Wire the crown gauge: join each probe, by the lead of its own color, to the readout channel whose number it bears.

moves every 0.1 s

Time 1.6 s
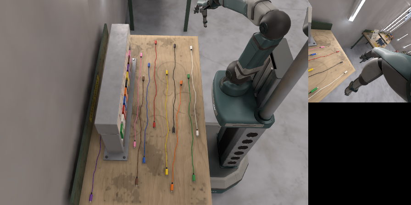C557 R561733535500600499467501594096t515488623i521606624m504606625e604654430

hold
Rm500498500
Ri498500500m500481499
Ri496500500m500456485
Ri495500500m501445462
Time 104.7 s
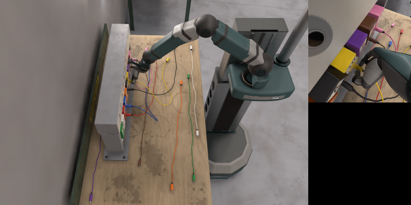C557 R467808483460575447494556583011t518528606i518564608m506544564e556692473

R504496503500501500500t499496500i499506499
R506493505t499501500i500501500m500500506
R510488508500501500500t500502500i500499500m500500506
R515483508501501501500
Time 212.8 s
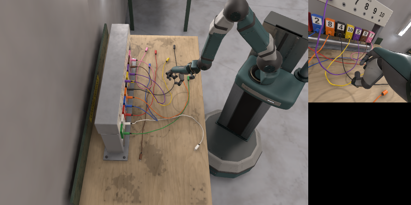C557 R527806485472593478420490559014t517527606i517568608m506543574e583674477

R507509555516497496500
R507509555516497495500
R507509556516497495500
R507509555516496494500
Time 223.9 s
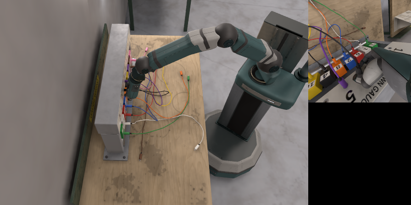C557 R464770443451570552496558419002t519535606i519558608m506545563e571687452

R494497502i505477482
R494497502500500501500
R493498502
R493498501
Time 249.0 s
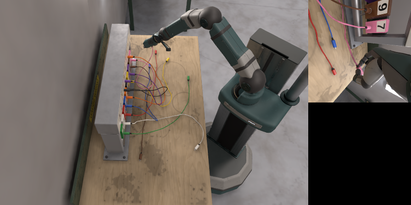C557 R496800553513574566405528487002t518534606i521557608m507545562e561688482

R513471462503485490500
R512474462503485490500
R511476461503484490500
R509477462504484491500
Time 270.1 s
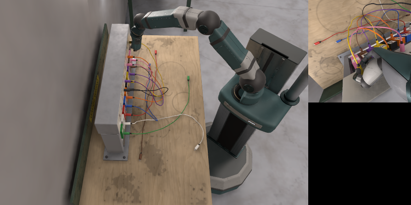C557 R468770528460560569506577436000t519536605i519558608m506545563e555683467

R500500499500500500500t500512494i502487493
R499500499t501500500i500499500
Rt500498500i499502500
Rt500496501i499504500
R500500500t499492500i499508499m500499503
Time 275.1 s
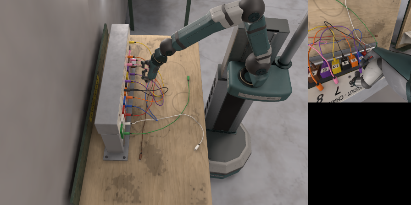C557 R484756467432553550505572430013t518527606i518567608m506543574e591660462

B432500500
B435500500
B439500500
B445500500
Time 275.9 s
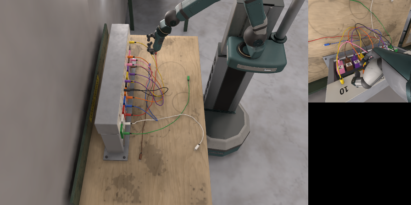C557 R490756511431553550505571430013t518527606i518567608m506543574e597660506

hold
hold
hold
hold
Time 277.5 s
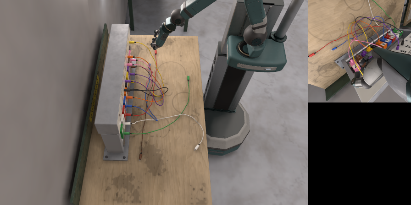C557 R498764529447557563474560424016t518525606i518568608m506543574e598659512

R510517528493516504500
R509519528493516504500
R508520527493516505500
R507522526493516505500
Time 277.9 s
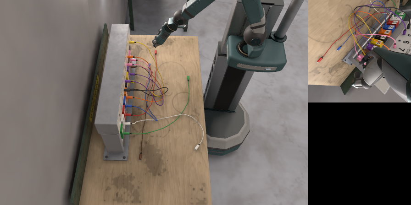C557 R502772540459560568453550427016t518525606i518568608m506543574e595661515

R505523526493516505500
R503525525493516505500
R502528524492516506500
R500530523492515506500
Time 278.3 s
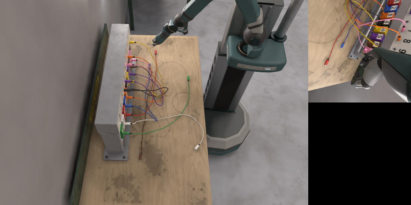C557 R504783551470565570433538436016t518525606i518568608m506543574e588665520

R499532521492515507500
R498533519492515507500
R497535518492514507500
R496536517492514507500
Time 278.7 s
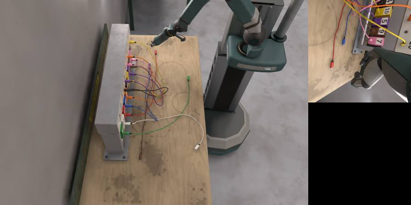C557 R504798559479571567417523449016t518525606i518568608m506543574e577674527

R495537515491514508500
R496538514491513508500
R496535512493511508500
R496529509494509507500
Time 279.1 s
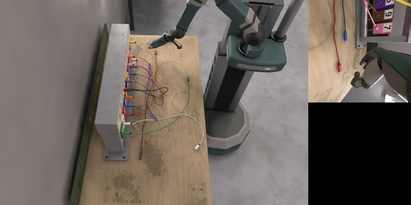C557 R502814565483577561407508464016t518525606i518568608m506543574e567687534

R498521507495507505500
R499515505496505503500
R499510503497503502500
R499507501498502502500
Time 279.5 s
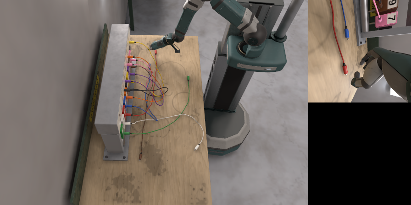C557 R501821567484580558404501472016t518525606i518568608m506543574e563693537

hold
R500501500
hold
R500500500500500500500
R500502500
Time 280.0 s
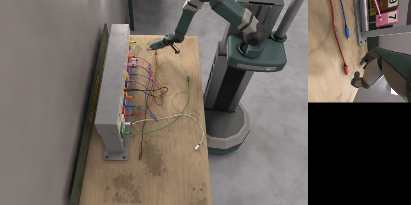C557 R501822567484580557404500473016t518525606i518568608m506543574e563694537

R501511501499501500500
R501521501498502499500
R501524501498502499500
R501522500t500505500i500495500
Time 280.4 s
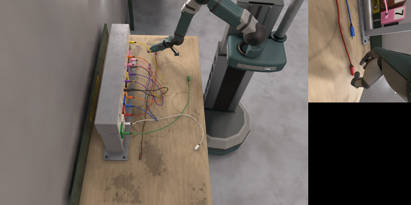C557 R501829568485582556403500475016t518525606i518568608m506543574e560700538

R501517500
R500511500i500495500
R500506500t500502500i501495500
R500503499t500502500i501495500
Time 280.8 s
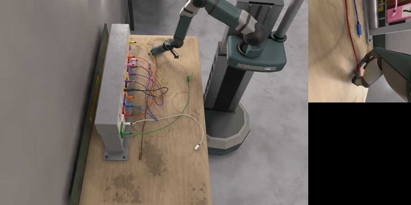C557 R501834568485582556403500475008t518530606i518563608m506543574e558704539

R501503499t500502500i501495500
Rt500503500i500495500
Rt500503500i500495500
Rt500499500i500499500
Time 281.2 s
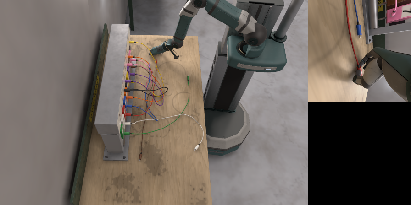C557 R501834568485582556403499475004t517532607i518559608m506543574e558705539

R501504500t501502498i501498498m500500499
Rt501504497i501496497m500500497
Rt501506498i501495498
Rm500500497
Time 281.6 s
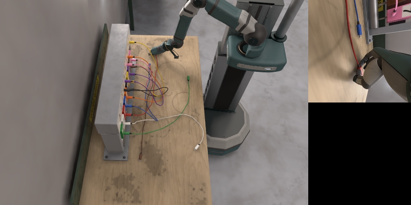C557 R501835568485582556403500475003t517533606i519559607m506543572e558705539

R501502500t501506498i501493498m500500497
R501499500t502509496i502490496m500500497
R502496499t502510495m500500497
R507493497t502511494i502489495m500500497
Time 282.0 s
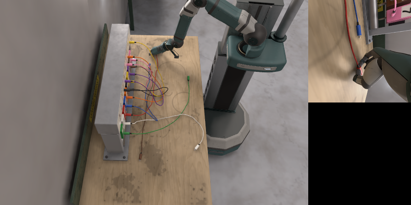C557 R502834567485582556403500475002t517533606i520558607m506543568e558704539

R514492493t501508496i500492497m500500497
R522494489500499500500t501505497i499495498m500500497
R529496485m500500497
R538496480m500501498
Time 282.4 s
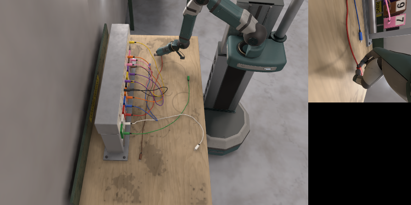C557 R512831562485582556403500474002t518533607i518558608m506543564e560700538

R546497477500499500500t501506497
R549497476t500507496i501493496m500502499
R549498476500499500500t501508496m500501499
R549498475500498500500t501509495i502491495
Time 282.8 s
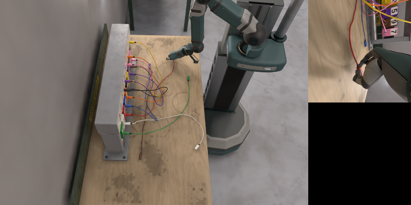C557 R533830551484582555404499472003t518533607i518557608m506545563e561697536

R545498474500497499500t501510495i502490495
R523497471502492498500t501512494i502489494
R499496468503487497500
R485493465504484496500t501510494i502491495
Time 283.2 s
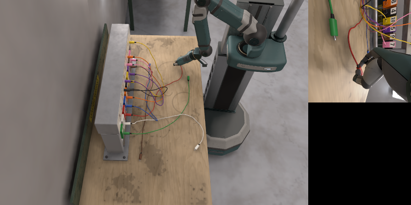C557 R540829540479581556407502462003t518533607i518557608m506545562e559697530

R482490463505482495500t500506496i501494497
R482487462505482496500t500505497i501495498
R483484460505482496500
R485481459505482496500
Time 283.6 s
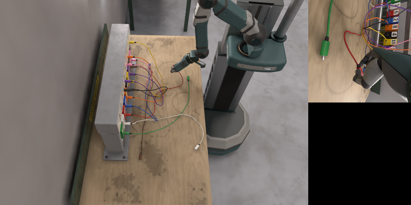C557 R532822523469578555423513438003t518533607i518557608m506545562e561688516

R488479459505482497500t501506497i501494497
R490476459505482497500t501507496i501493496
R491474459505483497500t501506497i501494497
R492471459506482497500i501495497
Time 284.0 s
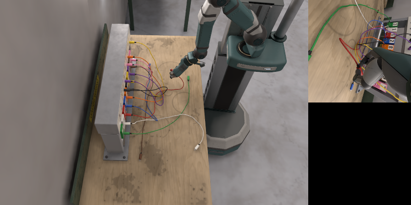C557 R527812506458575552442522421003t518533607i518557608m506545562e571677505

R493469459506482498500t500507496i501494496
R493466460506483498500t501508496i502492496
R492464460506483497500t501509495i502491496
R490462462506484498500t501510494i502490495
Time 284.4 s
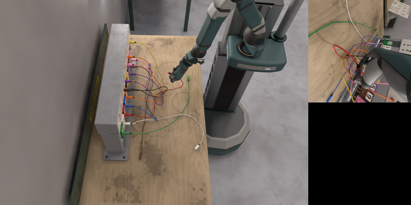C557 R523797490448571547465532412003t518533607i519557608m506545562e586666499

R487461464506485498500t501511494i501489494
R482461466506486498500
R476462469506487498500
R468466474506489499500
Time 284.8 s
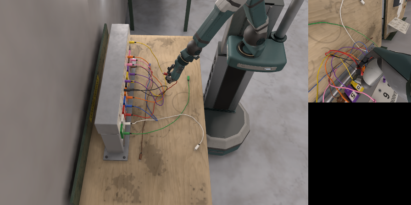C557 R516782478441569543482540410003t518533607i518557608m506545562e597660497

R461471479506491499500
R454477485506493499500
R450483490506494499500
R448489495506495499500
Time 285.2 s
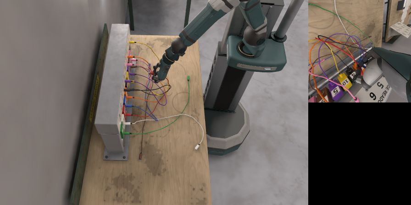C557 R494771470438566542494549413003t518533607i518557608m506545562e592663495

R448492498505496499500
R456496500504497499500
R466498501503498500500
R476499501
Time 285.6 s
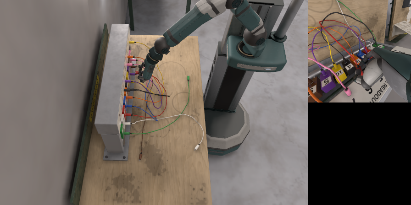C557 R477770470437565543498554416003t518533607i518557608m506545562e580671493

R484499500
R492500500500500500500t501510495i502491495
Rt500506497i501494497
hold
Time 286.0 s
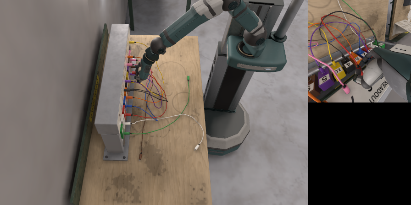C557 R474770470437565544498554416003t518533607i518557608m506545562e577673493

hold
hold
hold
hold
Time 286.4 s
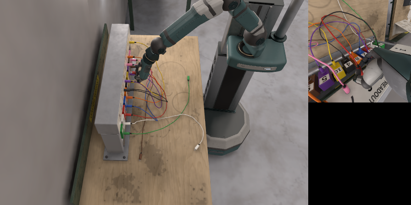C557 R474770470437564544498554416003t518533607i518557608m506545562e578673493

hold
hold
hold
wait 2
R498500500501501494500
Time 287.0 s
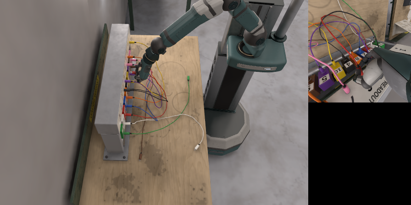C557 R474770470437564544498554416003t518533607i518557608m506545562e578673493

R496501500502502488500
R494502501503503486500
R494502501503503487500
R492501501
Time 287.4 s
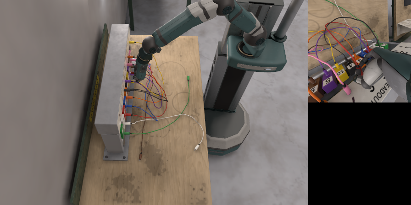C557 R473770471451573548505557418003t518533607i518557608m506545562e571679491

R490500501
R491500501
R493500500
R495500500
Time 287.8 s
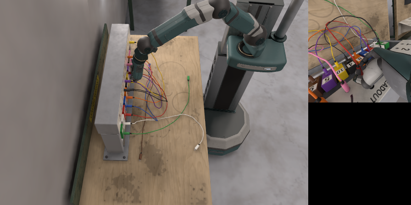C557 R469771471453573549505558418003t518533607i518557608m506545562e568682491

R496500500
R497500501t501507497i502493497
R497500500t501508496i502492496
R497500500t501510495i502491495
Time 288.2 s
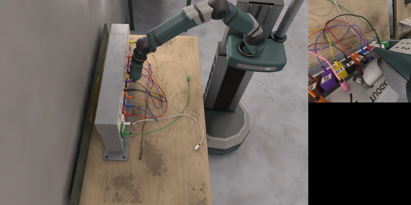C557 R468771471452573549505558418003t518533607i519557608m506545562e568683491

Rt500511495i501490495
Rt500512494i501489494
hold
Rt501513493
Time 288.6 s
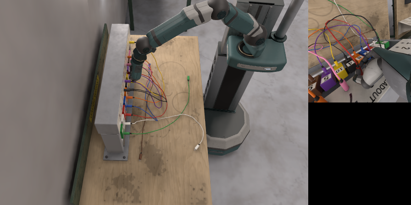C557 R468771471452573549505558419003t518533607i519557608m506545562e567683491

hold
hold
R498499500500500500500t501515492i503486492
R498498500501499500500t502522486i504480486m500500501
R498498500501498502500t503525484i505478484
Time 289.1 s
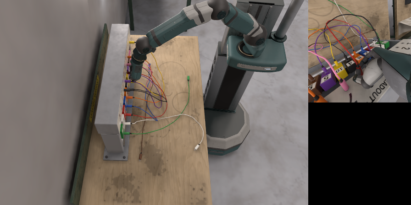C557 R468770471452573549506558419003t518533607i518557608m506545563e567683491

R498498500500497503500
R496497500500498503500
R494497500t502525483i505477483m500500499
R492496500
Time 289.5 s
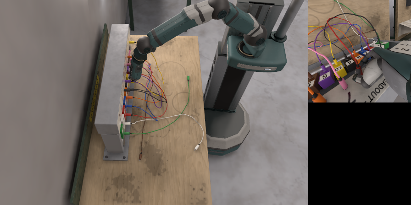C557 R467770471449571548507559419002t519534607i519557608m506545563e568683491

R491496501
R492496501500501501500
R493496501
R492497501
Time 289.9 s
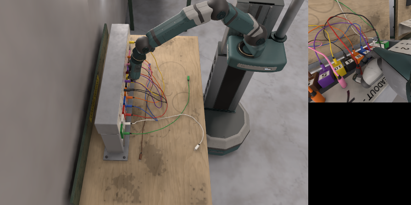C557 R466770471449572548507559419002t519535607i519557608m506545562e567684491

hold
R491497500
hold
R491497500
R490496501
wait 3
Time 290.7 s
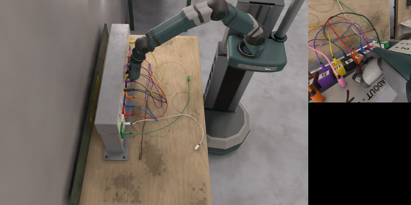C557 R465770471449571548507559420002t521535607i519558608m506545562e567684491

R497498501
R502499500500500500500
R503499500
hold
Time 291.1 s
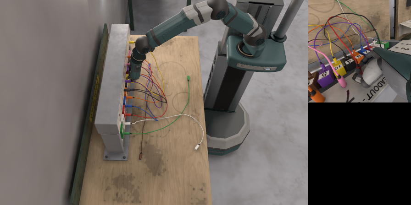C557 R466770471449571547508559420002t520535607i518558609m506545562e567683491

hold
R502499500
hold
R501499500t501518488i504483487m500499503
R500499501t499505496i501497495m500498507
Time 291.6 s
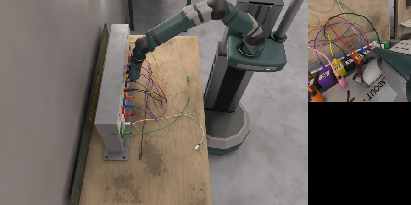C557 R466770471449572548507559419001t520535607i518558609m506544564e567683491

Rt498494499i499508498m500500508
R501499500t498492500i499509499m500500508
Rt498491501i499509500
R502499498t499496500i499507500
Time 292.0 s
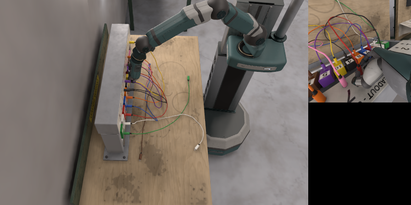C557 R466770471449571548507559420013t517527607i518566607m506544573e567683491

R505499498t500499500i499505500m500500502
R509498497500499500500m500500501
R515495496
R520493495499500501500i500501501
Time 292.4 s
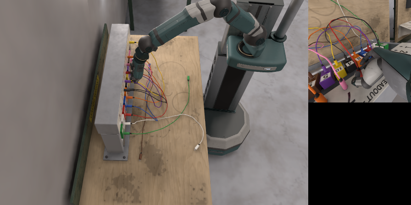C557 R469769471448571547508559420015t517527606i517569607m506544574e570680491

R521488497497505503500i500500501
R519483500494509504500i500499501
R518482504492512505500i500498500
R518483506492512505500i500498500
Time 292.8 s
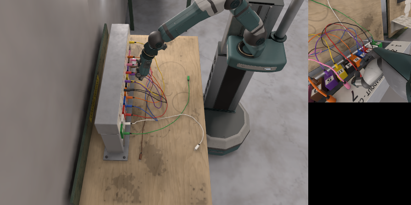C557 R478762471450572548493551414014t518527606i517568608m506544574e579672493

R519485507492512505500
R519487508492512505500i500499500
R517490507492510505500
R514492505494508504500
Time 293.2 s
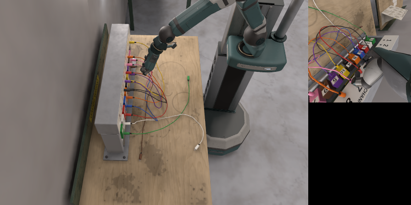C557 R485757474451574547477541412014t518527606i517567608m506544574e589664497

R508495503
R502498501499502500500
hold
hold
